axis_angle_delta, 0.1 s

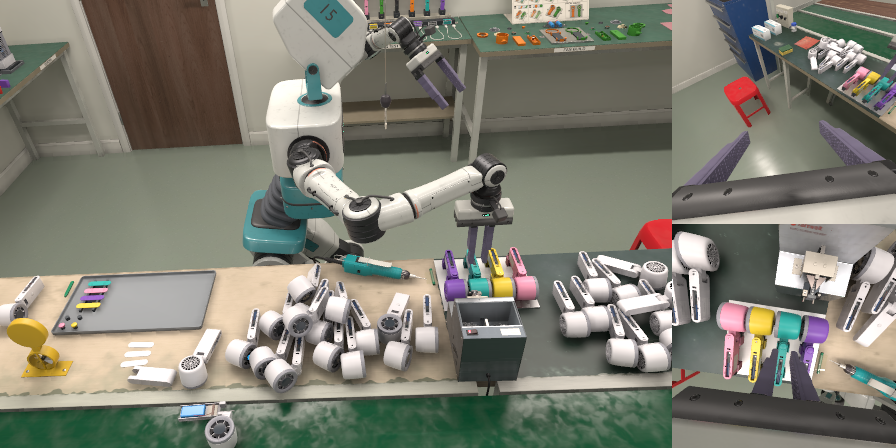R 472 -432 853, 0 0 -100, -100 1 0, 22. L 492 111 1045, 60 -38 -71, -54 -84 0, 128. Base. Camera 166 -1426 1752, -3 79 -61, 100 0 -6

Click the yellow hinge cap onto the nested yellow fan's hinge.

right position: -0.5 2.4 1.2; rotation: -0.14 0.26 -0.96 0.2
left position: 0.0 0.0 0.0
base: 0.0 0.0 0.0
